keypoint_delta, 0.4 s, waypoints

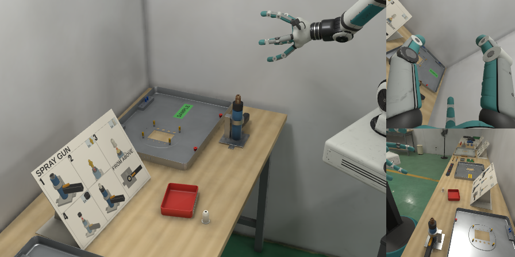R 267 693 1691, -89 23 39, 41 6 91, 156, tips 0 -86 147, 81 -27 147, 51 69 147, -50 69 147, -81 -27 147. Camera 1191, 0 54 84, 100 1 0

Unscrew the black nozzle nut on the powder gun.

R470523523521540524518581452t500512500i484506500m490486500r510486500l516506500
